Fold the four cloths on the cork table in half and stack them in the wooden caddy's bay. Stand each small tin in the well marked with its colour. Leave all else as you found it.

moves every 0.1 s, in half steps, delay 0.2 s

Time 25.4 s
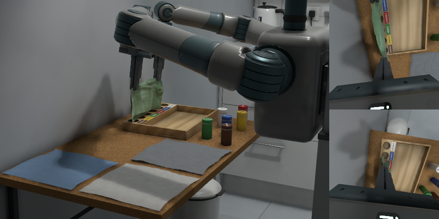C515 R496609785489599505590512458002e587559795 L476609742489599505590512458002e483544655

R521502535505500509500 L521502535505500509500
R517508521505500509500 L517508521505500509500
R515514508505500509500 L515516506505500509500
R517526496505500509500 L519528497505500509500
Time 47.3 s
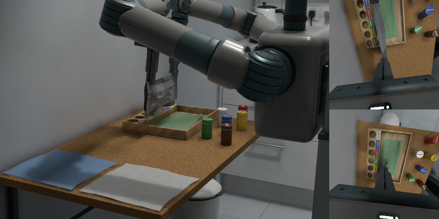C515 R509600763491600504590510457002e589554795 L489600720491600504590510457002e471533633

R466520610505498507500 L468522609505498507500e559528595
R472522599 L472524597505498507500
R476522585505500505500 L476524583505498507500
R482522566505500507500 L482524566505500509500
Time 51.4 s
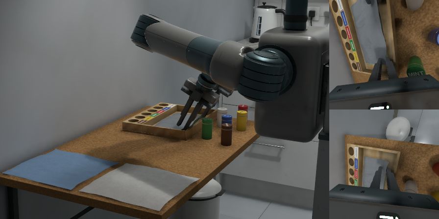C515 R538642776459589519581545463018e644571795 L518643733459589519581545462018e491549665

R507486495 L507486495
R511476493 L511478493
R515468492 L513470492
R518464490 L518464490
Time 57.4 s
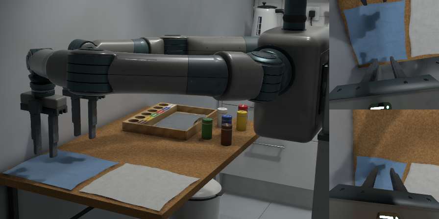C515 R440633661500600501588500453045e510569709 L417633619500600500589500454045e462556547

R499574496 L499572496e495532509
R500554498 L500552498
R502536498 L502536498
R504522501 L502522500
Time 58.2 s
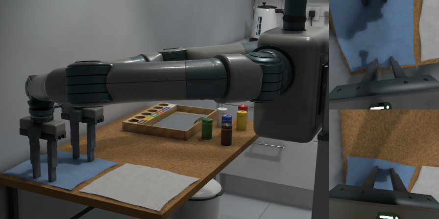C515 R439649660500600500588500453045e510578706 L416649618500600500589500454045e461562548

hold
hold
R502504500500500500495 L502506500500500500495
hold
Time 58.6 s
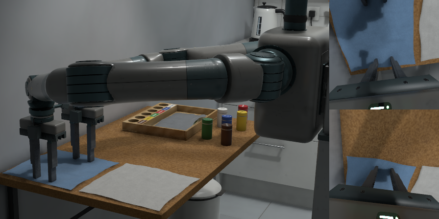C515 R439649660500600500588500453045e510579706 L416649618500600500589500454045e461563548

R502504502500500500495 L502506500500500500495
hold
R502504502500500500495 L502506500500500500495
hold
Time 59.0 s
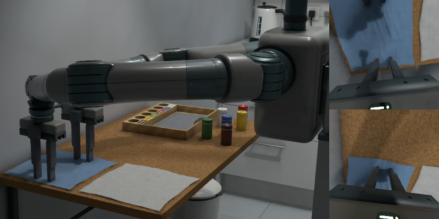C515 R439649660500600500589500453037e510579706 L416649618500600500589500454038e461563548

R504504501500500500495 L502506500500500500495
hold
R504504501500500500495 L502506500500500500495
hold
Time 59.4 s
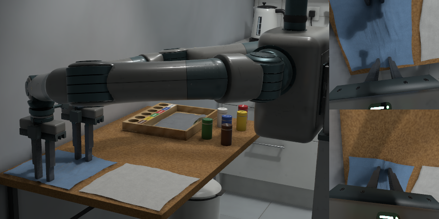C515 R439649660500600500588500453029e510579706 L416649618500600500589500454031e461563548

R502504502500500500495 L502506500500500500495
hold
R502504502500500500495 L502506500500500500495
hold
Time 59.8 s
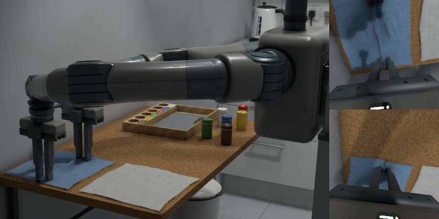C515 R439649659500600500588500453021e510579706 L416649618500600500589500454024e461563548

R502504502500500500495 L502506500500500500495
hold
R502504502500500500496 L504506501500500500495
hold
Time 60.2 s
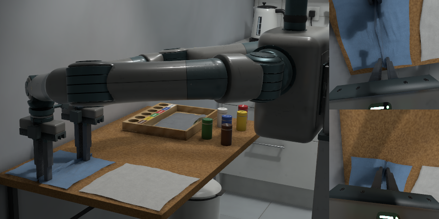C515 R439649659500600500588500453013e510579706 L416649618500600500589500454016e461563548

R504504501500500500497 L504506501500500500496
hold
R502504502500500500497 L502506500500500498497
hold
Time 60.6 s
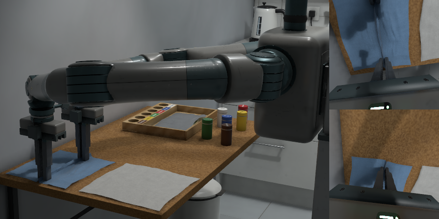C515 R439649659500600500588500453006e510579706 L416649618500600500589500454009e461563548

R502504502 L504506499500500498497
hold
L504506499500500500500
hold
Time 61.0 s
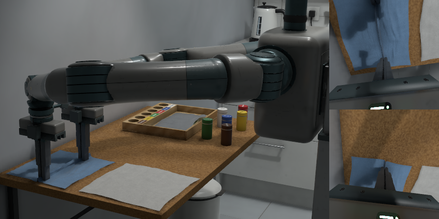C515 R439649659500600500588500453002e510579706 L416649618500600500589500453002e461563548

hold
L504506499500500500504
hold
hold
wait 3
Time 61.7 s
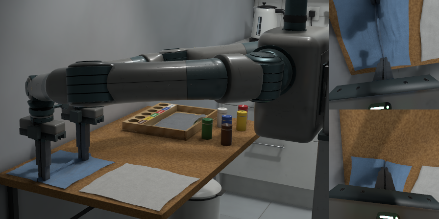C515 R439649659500600500588500453002e510579706 L416649618499600500588501453002e461563548

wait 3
R502488502 L504490499500500498490
R504470503 L504474501
R503448505 L506452501
R505430505e497456506 L505432505
R507420507 L507420505
R507416507 L505414507
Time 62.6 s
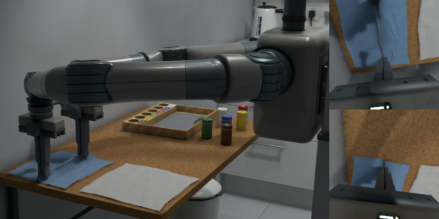C515 R438643660500600500588500453002e510575707 L416643618500600501589500453002e461561547

R507414509 L507414509498500500500e498462512
R507414511 L507412511e498460514
R508416511 L508416511e501462510
R510420512 L508420511e501466510
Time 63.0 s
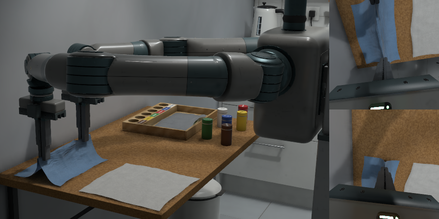C515 R439630661500600500588500453002e510567709 L417630620500600500589500453002e462555547

R510430514 L508430513
R510440516 L508442515
R511452520 L511452520
R514460526 L514460526
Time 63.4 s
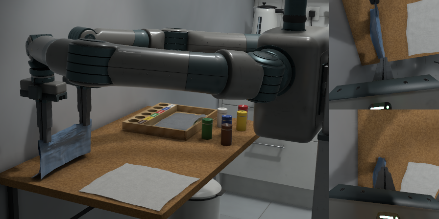C515 R440619663500600500588500453002e510561711 L418619621500600500589500453002e462550548

R521466539 L521464537500500502500
R527466552 L527466550
R531468565502500502500 L533468563502500502500
R536470576 L538470574502500502500e489480549
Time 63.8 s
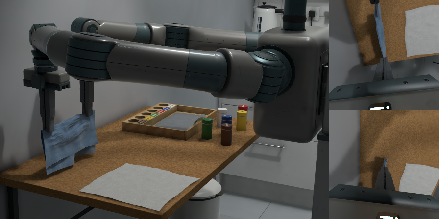C515 R443613668500600500589500454002e512558717 L420613626500600500589500454002e461547551

R542472587501498504500 L540472585502498502500e488478557
R545474593 L545472593501498504500e486480567
R550474602502498502500 L548474600501498504500e488478571
R551478606502498502500 L554478605503500505500
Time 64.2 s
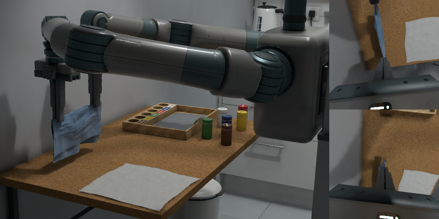C515 R447609679498600501589502454002e515557727 L425609637499600501589502454002e460544557

R553478611502500502500e551492598 L553480609503500505500
R553482613501500504500 L555482611503498505500
R555484613503498505500 L555484611
R555488613 L555486611501498504500e496484596
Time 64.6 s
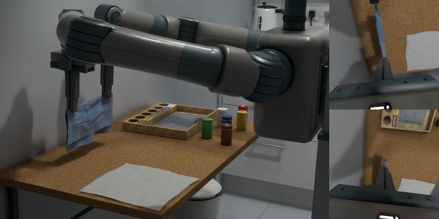C515 R456605697496600502589505455002e524556748 L434606655496600502589505455002e458540572

R553490609504498503500 L555490609e500482597
R551492606 L554492605503498505500
R551494606502500502500 L552494604
R551496606502498502500 L552496604503500505500
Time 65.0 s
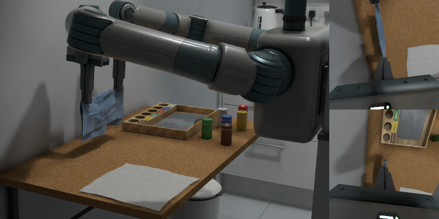C515 R464604715493600503589507455002e535556762 L443604673494600503589506456002e458537586

R553498611 L553498611501500504500
R554500617502498502500e583506572 L556500615501498504500e516498611
R557500625 L559500622e523498619
R560500630502500502500 L563500626502498502500e531498626
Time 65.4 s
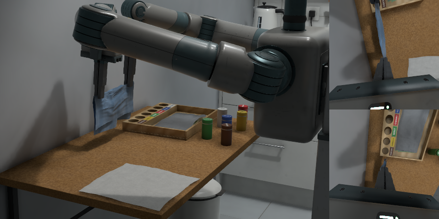C515 R471604729492600504589509456002e543557771 L450604687492600503589509456002e459536598

R562500632504500503500 L565500628503500505500e536502628
R562502632504498503500 L564502630e544504630
R562502630504498503500 L565504628503498505500e550508628
R561502628502498502500 L563504626e557512627
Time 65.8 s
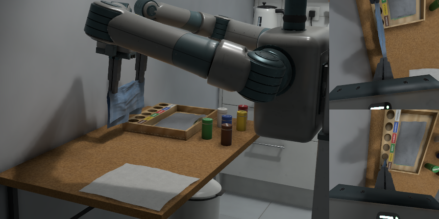C515 R481604753490599505590511457002e562558785 L461604710490599504590510457002e465536622

R559504624502498502500 L559504622501498504500e561516622
R556504617504498503500 L556504615503498505500e564516616
R551504608503500505500 L551504606e566516606
R548504600503500505500 L549506596503498505500
